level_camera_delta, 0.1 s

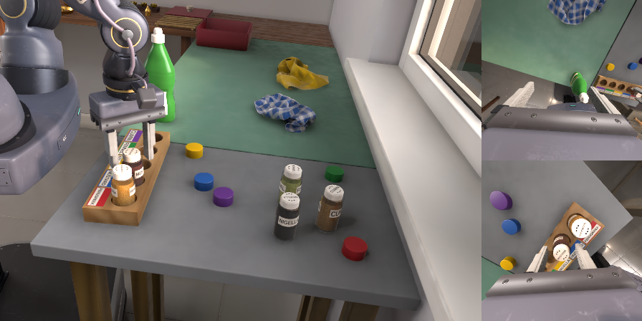R -160 378 613, 0 100 0, -79 0 -61, 54. L -99 148 1034, 0 100 0, 13 0 -99, 110. Base. Camera 1259, 4 52 86, 100 -8 0

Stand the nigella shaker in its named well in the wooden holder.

R506457498500500500500 L500500500500500500500 B500500500
